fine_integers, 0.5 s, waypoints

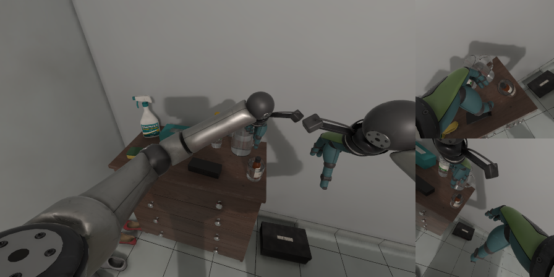R 552 0 330, 0 0 -100, 95 32 0, 96, tips 15 -12 123, 21 106 124, 4 106 125, -13 107 122, -28 104 102. L 655 204 258, 1 0 -100, -95 -32 -1, 42, tips 15 -18 125, 24 -75 126, 6 -75 126, -10 -40 66, -22 -39 59. Camera 121 50 666, 65 46 -60, 58 -82 0
55195,-14,33022,-18348,-25493,-10,9600,1492,-1201,12307,2112,10562,12425,394,10631,12533,-1256,10666,12164,-2816,10434,10224,65548,20377,25761,-25478,18342,-101,4223,1459,-1797,12455,2404,-7510,12571,595,-7532,12570,-983,-4016,6592,-2158,-3883,5946

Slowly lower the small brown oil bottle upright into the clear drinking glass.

done
